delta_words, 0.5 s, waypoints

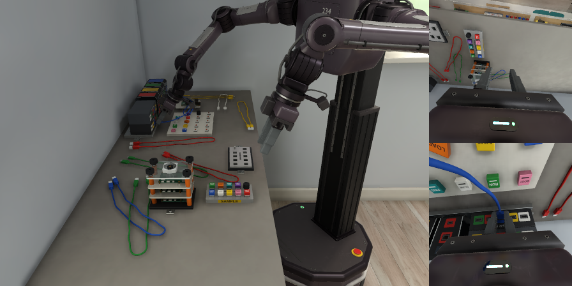R -261 595 1345, -56 83 2, -4 0 -100, 15. L 111 391 723, -38 93 0, -1 -1 -100, 40. Base. Camera 640, -1 47 88, 100 3 0

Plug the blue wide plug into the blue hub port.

R left 17 up 2 tipleft 1 close 15 L right 0 tipaway 0 B500500500
